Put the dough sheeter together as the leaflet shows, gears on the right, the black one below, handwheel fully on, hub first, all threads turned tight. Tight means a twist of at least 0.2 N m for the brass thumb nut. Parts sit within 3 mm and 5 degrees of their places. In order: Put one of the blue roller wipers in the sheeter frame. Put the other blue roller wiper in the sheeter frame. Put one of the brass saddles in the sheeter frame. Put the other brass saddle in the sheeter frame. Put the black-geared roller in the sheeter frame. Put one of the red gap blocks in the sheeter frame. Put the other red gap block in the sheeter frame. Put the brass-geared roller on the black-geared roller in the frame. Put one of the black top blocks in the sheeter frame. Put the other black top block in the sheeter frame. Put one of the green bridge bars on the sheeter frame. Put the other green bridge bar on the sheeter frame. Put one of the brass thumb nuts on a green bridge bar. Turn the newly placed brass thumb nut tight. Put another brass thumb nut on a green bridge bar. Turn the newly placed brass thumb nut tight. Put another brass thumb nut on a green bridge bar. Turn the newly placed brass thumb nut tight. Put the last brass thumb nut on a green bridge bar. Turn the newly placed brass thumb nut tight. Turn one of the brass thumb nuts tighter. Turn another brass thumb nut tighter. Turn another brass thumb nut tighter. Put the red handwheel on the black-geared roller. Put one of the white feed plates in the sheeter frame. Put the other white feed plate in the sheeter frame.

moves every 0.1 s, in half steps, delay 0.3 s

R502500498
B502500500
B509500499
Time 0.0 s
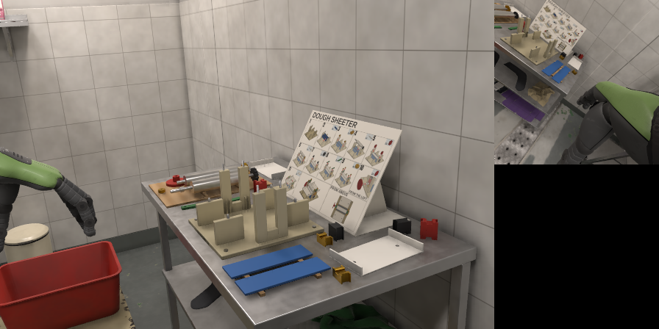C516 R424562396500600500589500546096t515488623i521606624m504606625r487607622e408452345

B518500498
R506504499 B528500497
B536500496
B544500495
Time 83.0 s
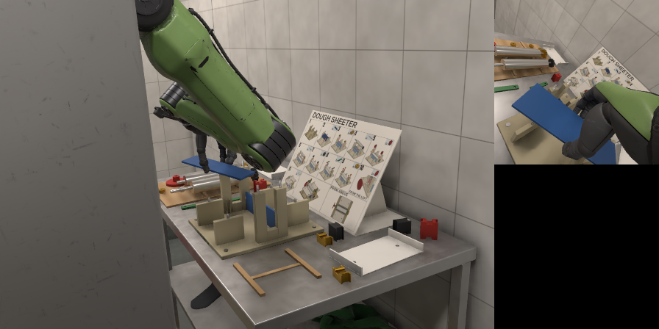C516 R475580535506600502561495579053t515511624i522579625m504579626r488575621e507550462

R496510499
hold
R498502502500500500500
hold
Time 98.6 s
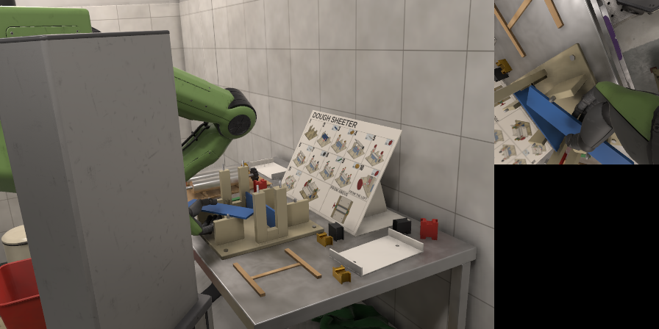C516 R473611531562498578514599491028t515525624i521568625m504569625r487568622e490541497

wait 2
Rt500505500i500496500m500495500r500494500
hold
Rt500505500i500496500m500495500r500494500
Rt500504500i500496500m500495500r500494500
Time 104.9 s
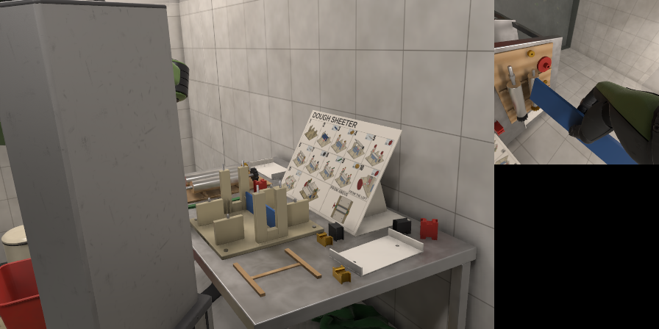C516 R424555593592527528465529589000t515539624i520556625m505554625r488551622e452523525

hold
R499498496
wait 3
B500500498
B500500490
B500500479
R503500497 B500500467
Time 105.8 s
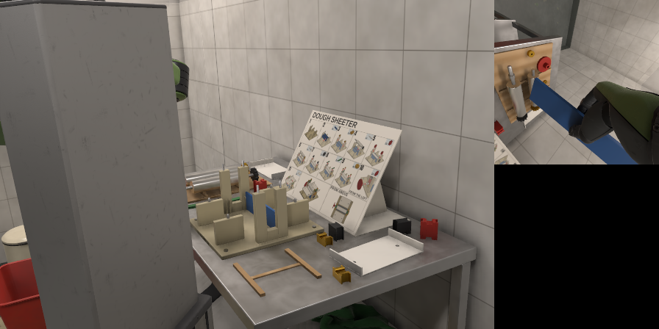C516 R425555593592527528465529589000t515539624i520556625m505554625r488551622e452523525

B500500457
R503500497 B500500448
R502500498 B500500440
B500500434
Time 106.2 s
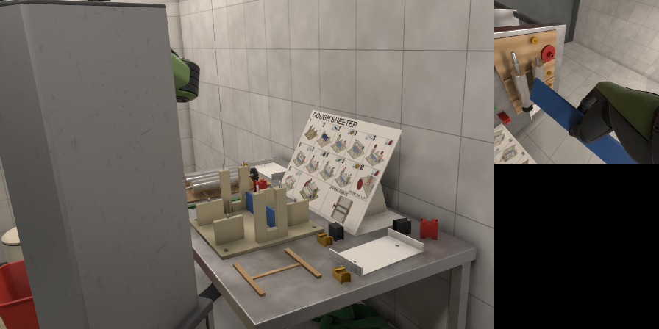C516 R438555593594526521471529591000t515539624i520556625m505554625r488551622e459523523

R501498496500502500500 B500500428
B500500425
B500500422
B500500422
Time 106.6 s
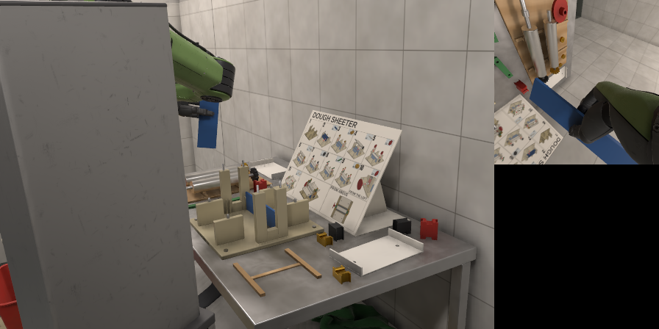C516 R474555587596527503489529595000t515540624i520556625m505554625r488551622e480523515

B500500423
B500500426
R496500501 B500500430
B500500437
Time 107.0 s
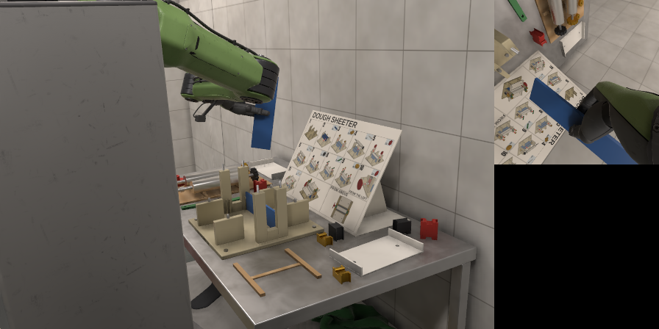C516 R515555571594527480512529595000t515540624i520556625m505554625r488551622e504523500

B500500444
B500500452
R495502505 B500500462
B500500472
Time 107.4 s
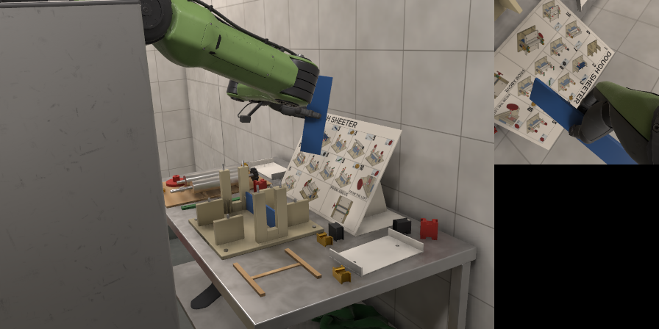C516 R548555549588527461532529590000t515540624i520556625m505554625r488551622e522523482

R495502505 B500500483
R493500506500498500500 B501500492
B510500487
B523499471
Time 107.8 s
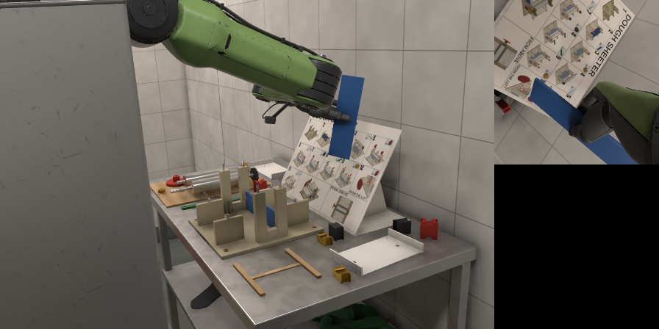C516 R562555535583527451541529586000t515540624i520556625m505554625r488551622e531523470

B532499457
R501506512 B534499456
B527499466
B513500482
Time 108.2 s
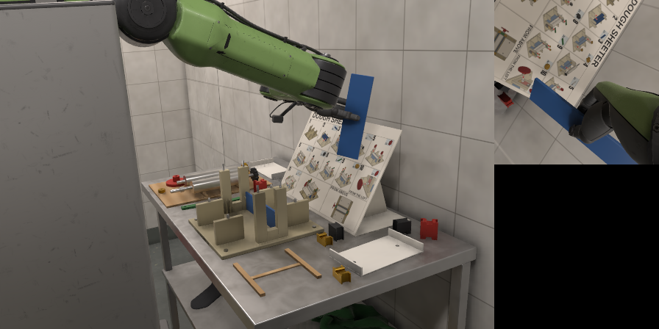C516 R568554531580527447546529584000t515539624i520556625m505554625r488551622e533523468

R498498492
hold
hold
hold
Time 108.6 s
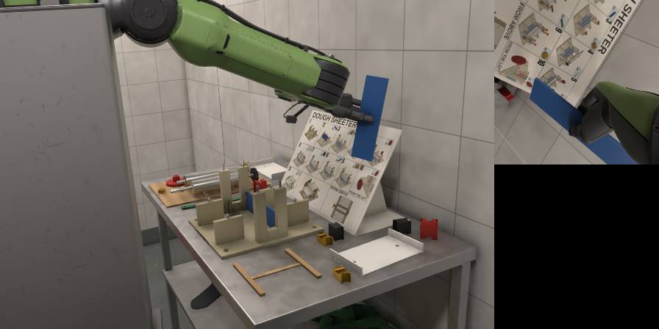C516 R575556531576526440553529580000t515540624i520556625m505554625r488551622e535523468

R498502509500500500500
hold
hold
hold
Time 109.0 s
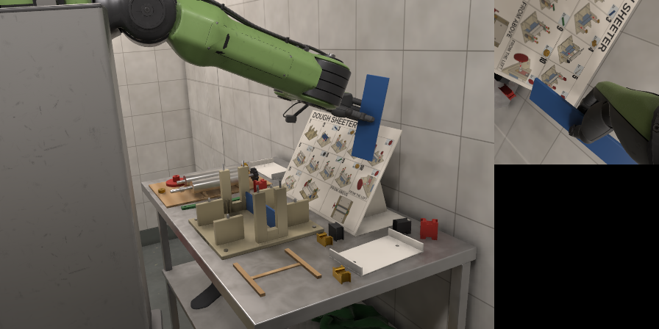C516 R575555529576527440553529580000t515540624i520556625m505554625r488551622e535523468

hold
R485506505509502502500
R470512511518504506500
R455518512524506509500
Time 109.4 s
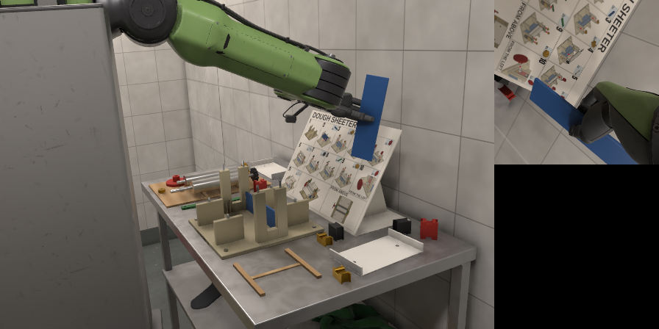C516 R575555529576527441553529580000t515540624i520556625m505554625r488551622e535523468

R447520509529506510500
R441522511529508512500
R439522513530510514500
R437522513530512516500
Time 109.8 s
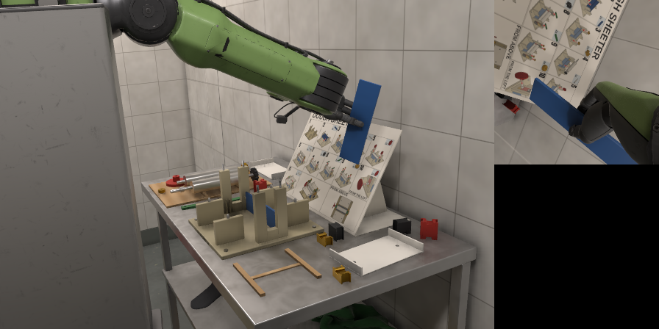C516 R566560532571541444554518582000t515539624i520556625m505554625r488551622e533527468

R435522512528512517500
R437520509528512517500
R437516509528512517500
R439514509528512517500
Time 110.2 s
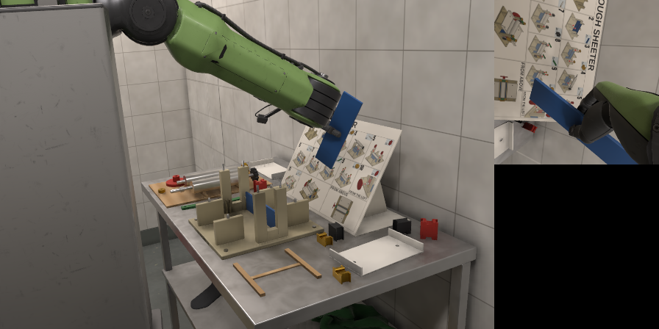C516 R554565534562559449559507580000t515539624i520556625m505554625r488551622e530532468

R441512511528512517500
R441508512528512517500
R439506513528512517500
R439506511526512517500
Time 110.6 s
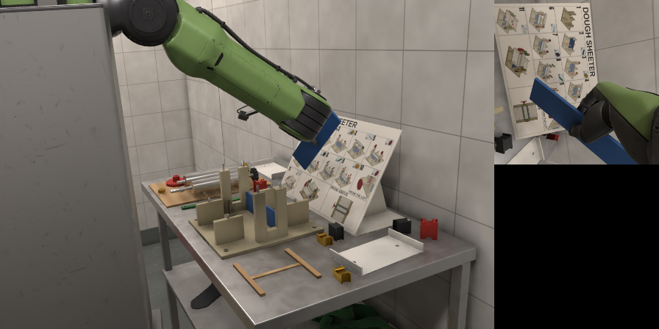C516 R538569537548578460567497574000t515539624i520556625m505554625r488551622e525539469

R439504511527512519500
R439502513527512519500t499519492i500488495m500493496r500499499
R439500513527510519500
R439500513527510519500
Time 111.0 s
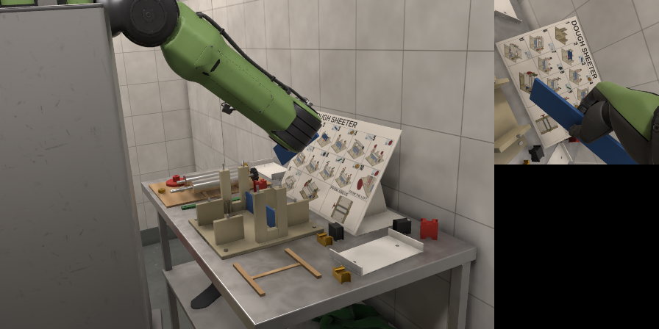C516 R524571540534590474574491567000t515539624i520556625m505554625r488551622e520545470

R439498511527510521500
R439498509525510521500
R438498505523512522500
R440504498521514524500
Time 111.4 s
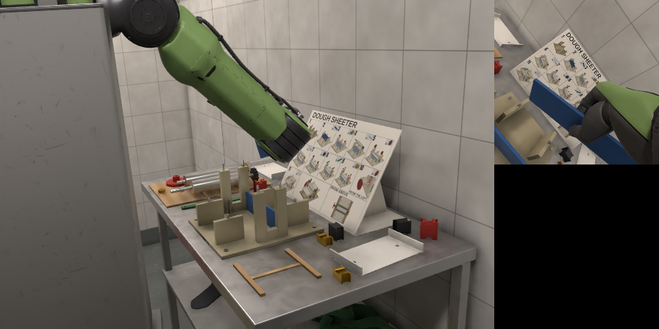C516 R512571543521597489580490560000t515539624i520556625m504554625r487551622e516549471

R443512492518516525500
R450520484511516522500
R459522480506514519500
R470520484503512514500
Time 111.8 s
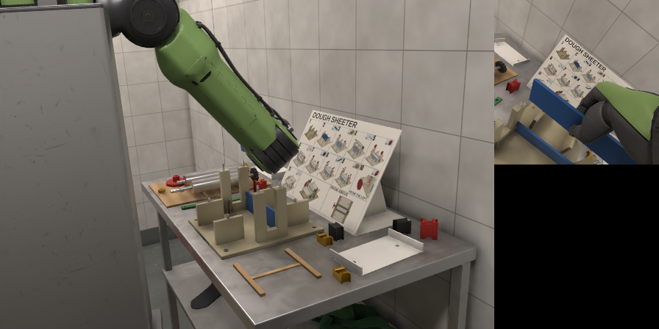C516 R497572544501600507587496548000t515539624i520556625m504554625r487551622e508555469

R481514488502510510500
R488508492
hold
R500500500498500500500
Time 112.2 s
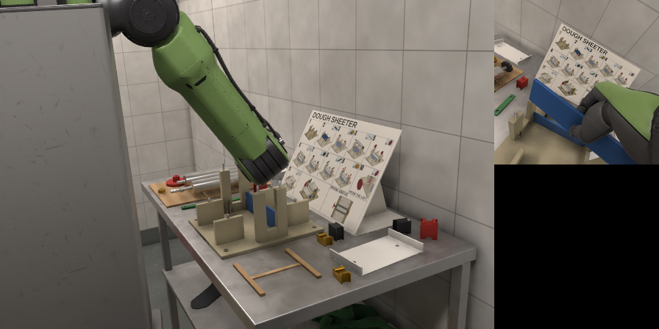C516 R490576541492599510591504541000t515539624i520556625m504554625r487551622e504559467

hold
hold
R498506500e500508500
R500520500e500520500
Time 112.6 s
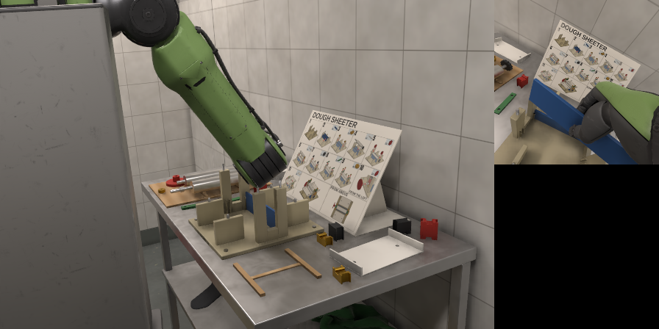C516 R489577541490599510592505539000t515539624i520556625m504554625r487551622e503559466

R500534500e502534498
R500544500e501540496
R498550500e501542494
R498544500e499542496
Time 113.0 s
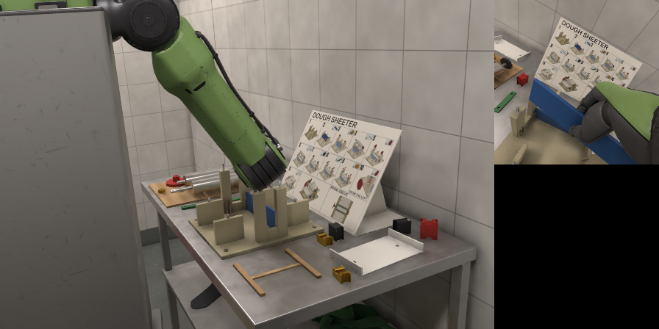C516 R489581541490599510592505539000t515539624i520556625m504554625r487551622e503563466

R498538498e500540500
R498536500e502540500
R500540500e502540498
R500540500e502540500
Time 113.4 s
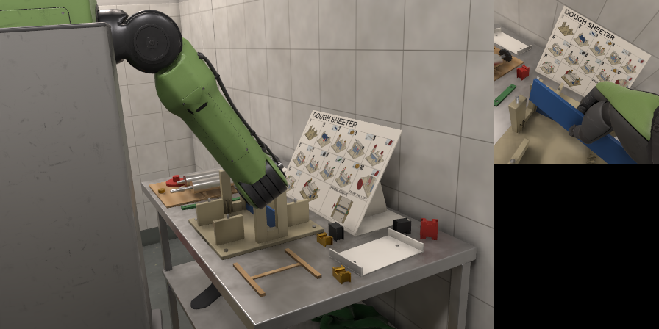C516 R489590541490599510592505539000t515539624i520556625m504554625r487551622e503570465

R500540500e500540500
R498538500e500540500
R498538500e500540500
R498536500e500540502
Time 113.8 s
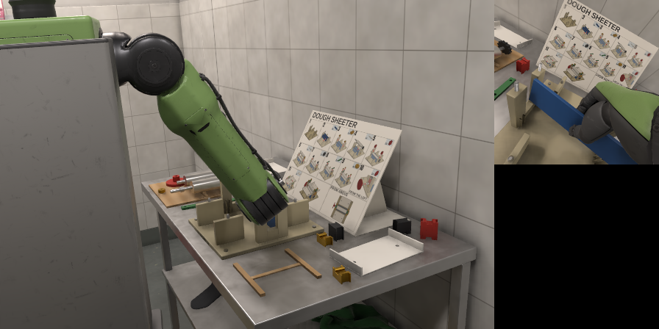C516 R490599540490599510592505539000t515539624i520556625m504554625r487551622e503579465

R500530500e501540504
R500518500e501528506
hold
hold
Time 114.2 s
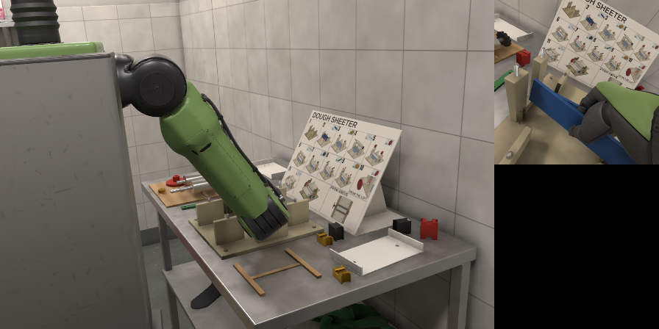C516 R489608541490599510592505539000t515539624i520556625m504554625r487551622e503588466

hold
R500500498
hold
R500500500t499516494i500490496r500499500
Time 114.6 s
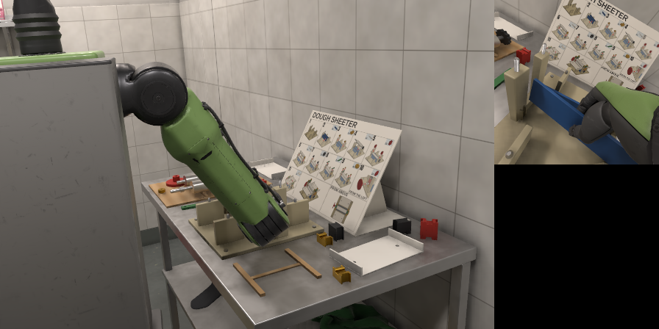C516 R489609541490599510592505539000t515539624i520556625m504554625r487551622e503592466

R502500502502496498500t499514495i500491497m500494497
R505498503501492496500t499512496i500492497
R504500501501490496500t499511496i500493498m500495497r500498499
R500502500501488496500t499511496
R498502498501486496500
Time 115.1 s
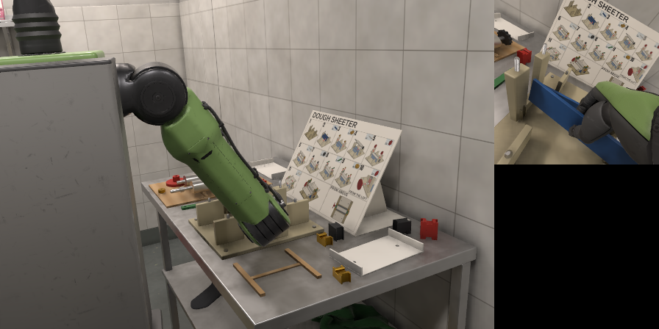C516 R490609541491599510591503542001t515539624i521556625m504553625r487551622e504591466

R498500500503486495500t499510497i500494498m500496498r500499500
R500500500503488495500
R500500500501488496500
R498500498501490496500i499495498
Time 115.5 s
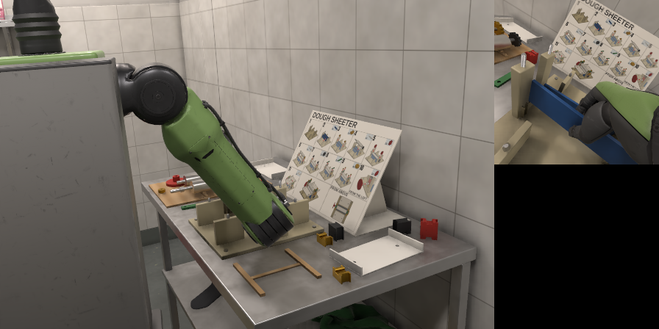C516 R490609541494599511586500551002t515538624i521556625m504553625r487551622e506591463

R498500498502494498500
R500500500502496498500
hold
R500500500500498500500
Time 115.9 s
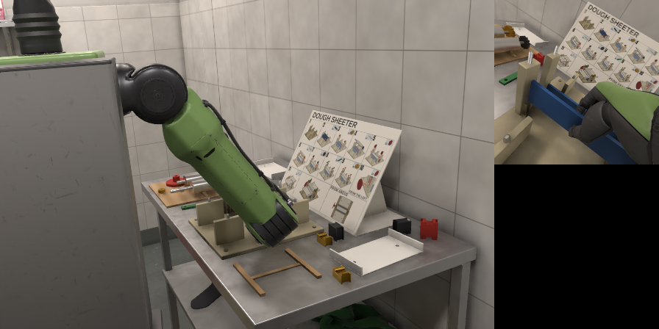C516 R490609541495599512582497557002t515538625i521556625m503554625r487551622e507590461

hold
hold
hold
hold
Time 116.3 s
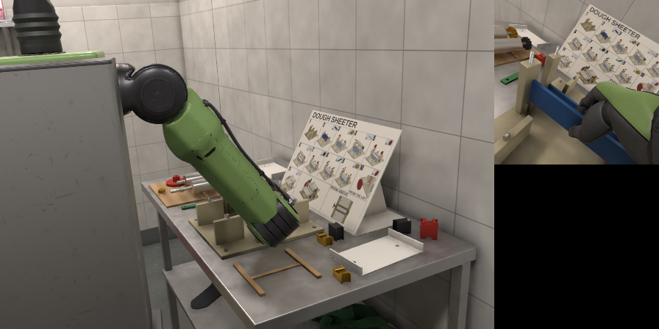C516 R490610541496599512581497558002t515538625i521556625m503554625r487551622e508590461

hold
R500500502500500500500
hold
R500498500
hold
hold
R498500498
R498502498500502502500
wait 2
R500502500
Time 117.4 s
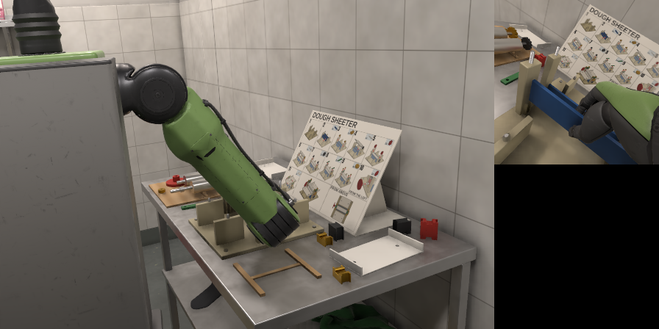C516 R490610541496599512581497558002t515538625i521556625m503554625r487551622e508590461

R500506500
R500506500
R500504500
R498502498
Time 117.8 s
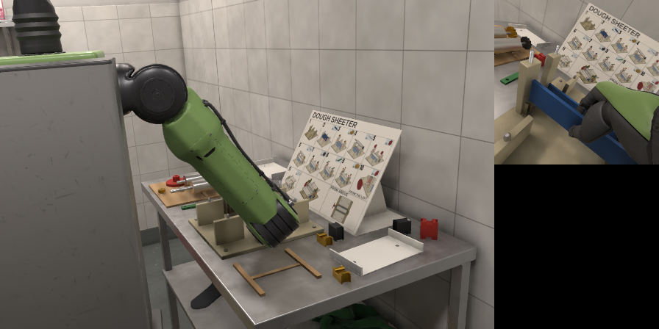C516 R490610541495599512582497557002t515538625i521556625m503554625r487551622e508590461

R496502499i500494498m501497499
R496502499498500500500
R498502498
R498504498
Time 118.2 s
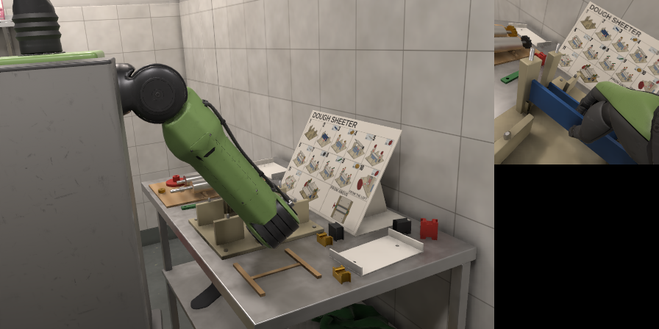C516 R490611541495599512582497558002t515538625i521556625m504554625r487551622e507590460

R496504499500500502500
hold
R498504498
R496502499
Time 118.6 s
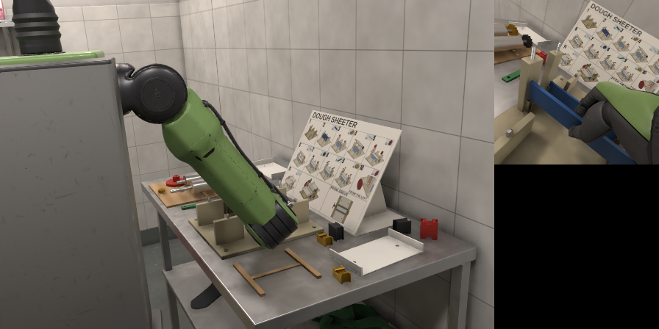C516 R489611540494599511582498558002t515538625i521556625m504554625r487551622e507590460

hold
R496502499
R498504498500500500500
R500504500
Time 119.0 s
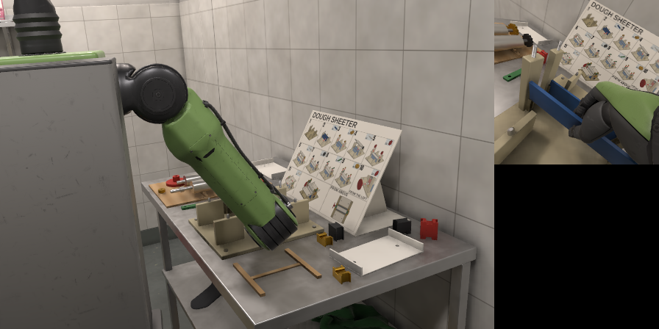C516 R489612540493599511582499558002t515538625i521556625m504554625r487551622e507591460

hold
R502502502
hold
R502500502
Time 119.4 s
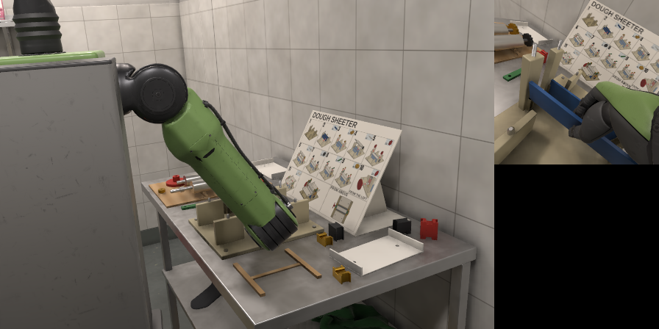C516 R489612540493599511582499558002t515538625i521556625m504554625r487551622e507591460

R502498502
R502498502500500500500
hold
hold
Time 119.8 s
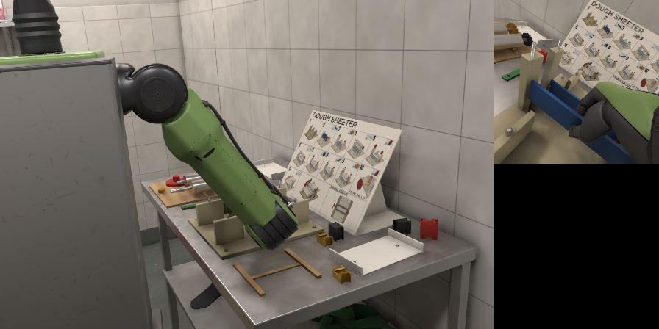C516 R490613541494599511582499557002t515538625i521556625m504554625r487551622e507591460

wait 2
R500500500
R500502500
R500504498e502506500
R500506498e502508500
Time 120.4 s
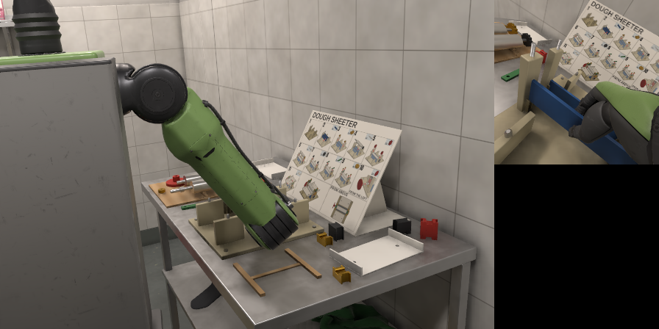C516 R490613541494599511582498557002t515538625i521556625m504554625r487551622e507591460

R500506500e500510502
R500506500e500510502
R500506500e500510502
R500508500e500510500
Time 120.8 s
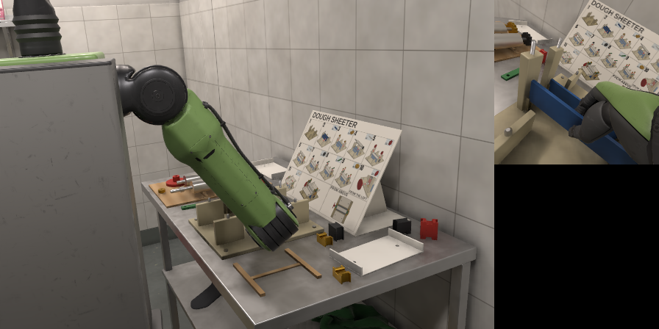C516 R490614541494599511582498557002t515538625i521556625m504554625r487551622e507592460

R500508500e500510500
R500510500e500510500
R500510500e500510500
R500510500e500512500
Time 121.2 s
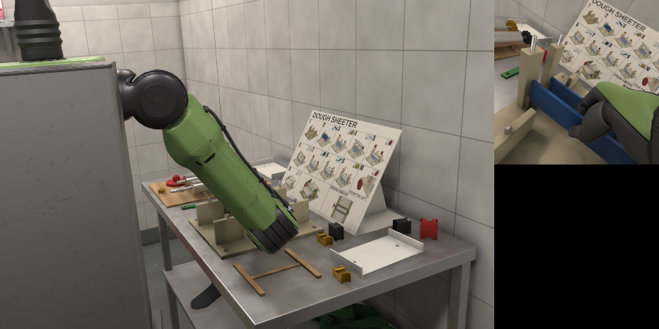C516 R490615541494599511582498557002t515538625i521556625m504554625r487551622e507593460

R500508500e500514502
R500508500e500512502
R500508500e502510500
R500508500e502510502
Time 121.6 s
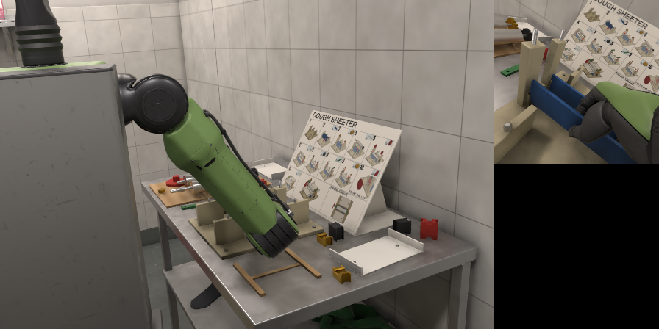C516 R490617541494599511582498557002t515538625i521556625m504554625r487551622e507595460

R500508498e500510502
R500506500e500508500
R500506500e500506500
Re500506500
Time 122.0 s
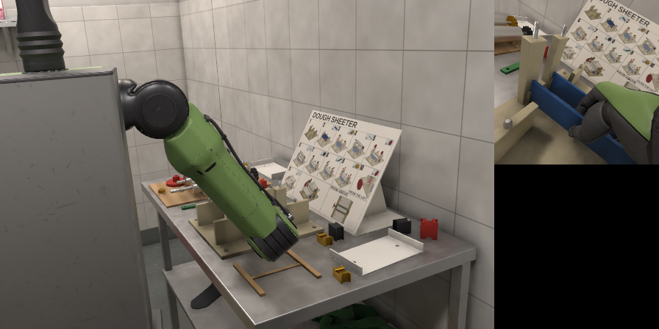C516 R490619541494599511582498557002t515538625i521556625m504554625r487551622e507597460

R500504500
hold
R500502498e500506502
Re500506502
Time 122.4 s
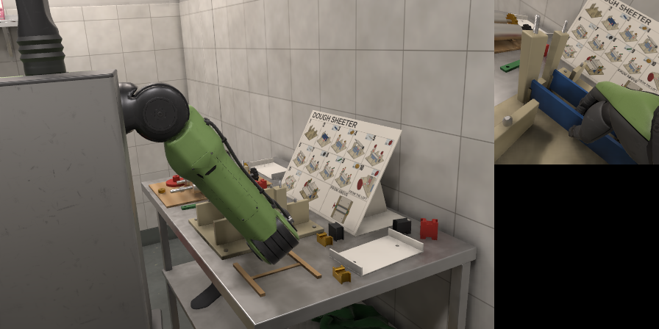C516 R490621541494599511582498557002t515538625i521556625m504554625r487551622e507599460

hold
hold
Rt500510497
R500500500t500505498i500497499m500499499r500499500
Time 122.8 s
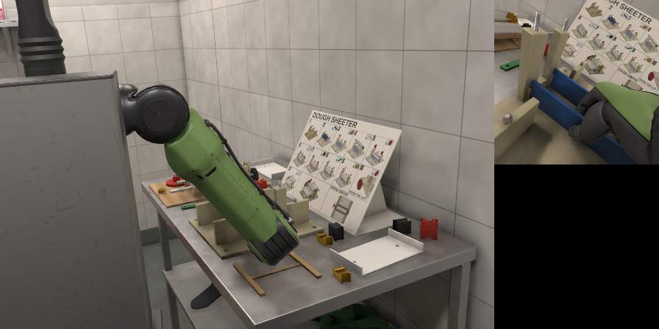C516 R490621541494599511582498557002t515538625i521556625m504554625r487551622e507599460

Rt500499500i500501500m500501500r500501500
Rt500498500i500502500m500502500r500502500
Rt500497500i500503500m500503500r500503500
Rt500496500i500504500m500504500r500504500
Rt500494500i500506500m500508500r500512500
Ri500504500m500506500r501509499
Rr501507499
